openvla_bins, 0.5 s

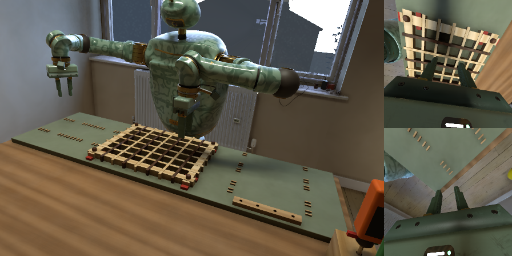R -547 -150 1074, -8 92 39, -79 18 -59, 30. L -22 9 819, -8 92 39, -36 33 -87, 50. Base. Camera 1231, 8 -92 -39

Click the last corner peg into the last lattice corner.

128 128 128 128 128 128 69 187 126 73 128 128 128 116 128 128 128
